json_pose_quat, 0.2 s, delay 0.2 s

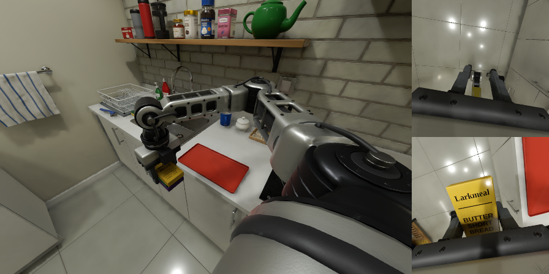R 390 -189 986, 0 0 -100, 1 -100 0, 57. L 374 198 992, 9 -9 -99, 0 -100 9, 40. Base. Head -47 36. Camera 100 -65 1333, 55 -60 -58, -74 -68 0
{"right": {"position": [0.390, -0.189, 0.986], "rotation": [0.000, 1.000, 0.007, 0.000], "gripper": 0.057}, "left": {"position": [0.374, 0.198, 0.992], "rotation": [0.043, 0.998, 0.001, 0.047], "gripper": 0.040}, "base": [0.000, 0.000, 0.000], "head": [-0.828, 0.621]}

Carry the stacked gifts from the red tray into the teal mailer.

{"right": {"position": [0.389, -0.190, 0.987], "rotation": [0.001, 1.000, 0.007, 0.001], "gripper": 0.045}, "left": {"position": [0.373, 0.198, 0.993]}, "base": [-0.025, 0.000, 0.000]}
